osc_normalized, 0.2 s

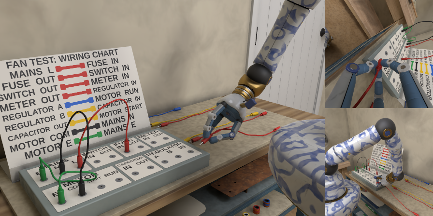R 428 54 91, 1 82 -57, 87 27 40, 8, tips 0 -12 145, 12 6 147, -10 5 145. Base. Camera -110 663 461, 73 -60 -34, -63 -77 0

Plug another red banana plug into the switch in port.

[0.012, 0.017, 0.104, -0.071, -0.031, 0.014, 1.00, 0.000, 0.000, 0.000, 0.000, 0.000, 0.000, 0.000, 0.000, 0.000, 0.000, 0.000, 0.000]
